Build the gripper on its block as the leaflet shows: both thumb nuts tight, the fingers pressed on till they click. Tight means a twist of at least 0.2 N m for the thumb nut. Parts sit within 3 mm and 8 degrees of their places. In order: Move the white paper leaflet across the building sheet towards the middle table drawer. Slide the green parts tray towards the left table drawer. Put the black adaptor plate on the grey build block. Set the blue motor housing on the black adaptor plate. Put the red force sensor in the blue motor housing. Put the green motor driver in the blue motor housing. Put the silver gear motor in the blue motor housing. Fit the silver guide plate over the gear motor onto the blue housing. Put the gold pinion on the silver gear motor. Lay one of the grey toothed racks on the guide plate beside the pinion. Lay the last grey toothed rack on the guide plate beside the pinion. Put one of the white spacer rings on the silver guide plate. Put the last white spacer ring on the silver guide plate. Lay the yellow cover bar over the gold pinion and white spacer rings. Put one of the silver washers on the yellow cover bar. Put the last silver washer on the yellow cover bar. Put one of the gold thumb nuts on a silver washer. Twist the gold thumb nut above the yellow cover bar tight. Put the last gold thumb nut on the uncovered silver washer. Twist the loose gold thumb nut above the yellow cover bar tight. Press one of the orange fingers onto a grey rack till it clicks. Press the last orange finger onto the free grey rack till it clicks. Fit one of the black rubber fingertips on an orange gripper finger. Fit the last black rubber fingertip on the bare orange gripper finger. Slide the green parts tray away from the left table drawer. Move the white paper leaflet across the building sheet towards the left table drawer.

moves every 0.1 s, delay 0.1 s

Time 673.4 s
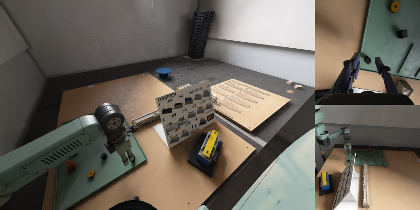C539 R458624312500600501429500570042e399575248

R443515484e507515446
R445515485500498501500e511498449
R449514486e512495458
R458512488500499501500
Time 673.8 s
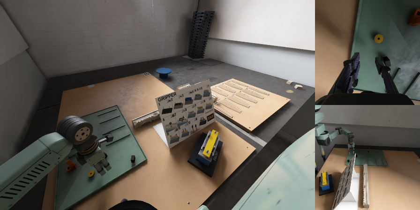C539 R434631305500600500427500568042e402580222

R469509492500499501500
R479506495
R488504498500499501500
hold
